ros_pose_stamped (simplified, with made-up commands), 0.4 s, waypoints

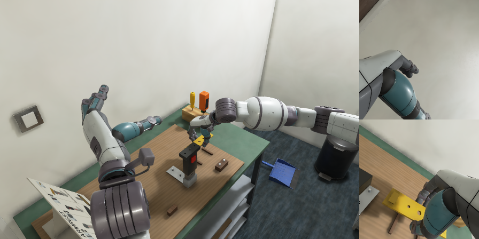R 716 -404 140, 0 -1 -100, 96 -27 1, 39, tips 21 27 153, 30 86 154, 6 87 154. L 701 66 635, 14 -98 -11, -93 -9 -35, 119, tips 21 13 152, 30 -130 154, 6 -130 154. Camera 367 444 968, 37 -70 -61, -89 -45 -3
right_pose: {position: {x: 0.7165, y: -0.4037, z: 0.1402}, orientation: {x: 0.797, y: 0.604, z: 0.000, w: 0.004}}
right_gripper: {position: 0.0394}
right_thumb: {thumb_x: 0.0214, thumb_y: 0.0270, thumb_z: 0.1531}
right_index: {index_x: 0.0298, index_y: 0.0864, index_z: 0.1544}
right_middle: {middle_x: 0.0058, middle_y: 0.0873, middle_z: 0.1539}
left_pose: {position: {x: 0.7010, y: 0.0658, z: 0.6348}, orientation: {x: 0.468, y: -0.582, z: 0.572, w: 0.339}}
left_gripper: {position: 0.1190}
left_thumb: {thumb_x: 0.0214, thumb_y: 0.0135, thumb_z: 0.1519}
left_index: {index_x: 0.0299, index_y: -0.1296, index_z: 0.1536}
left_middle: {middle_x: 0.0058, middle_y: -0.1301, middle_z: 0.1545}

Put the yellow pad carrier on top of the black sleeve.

right_pose: {position: {x: 0.7204, y: -0.3344, z: 0.2711}, orientation: {x: 0.797, y: 0.604, z: -0.005, w: 0.005}}
right_gripper: {position: 0.0246}
right_thumb: {thumb_x: 0.0224, thumb_y: 0.0388, thumb_z: 0.1510}
right_index: {index_x: 0.0296, index_y: 0.0786, index_z: 0.1526}
right_middle: {middle_x: 0.0059, middle_y: 0.0836, middle_z: 0.1530}
left_pose: {position: {x: 0.7009, y: 0.0658, z: 0.6354}, orientation: {x: 0.467, y: -0.582, z: 0.573, w: 0.339}}
